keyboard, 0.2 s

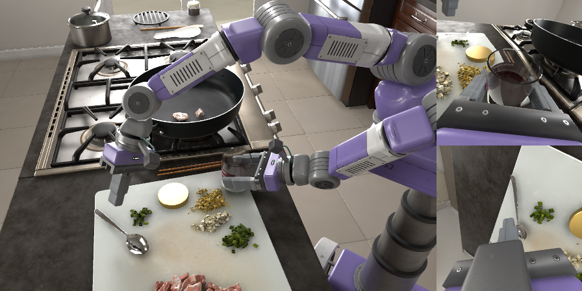R -226 593 537, -32 87 -38, 59 50 63, 0. L 32 638 667, -91 29 31, 32 0 95, 75. Camera 691, -1 64 77, 100 1 0

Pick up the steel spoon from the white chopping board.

R> f1 z21 L> x10
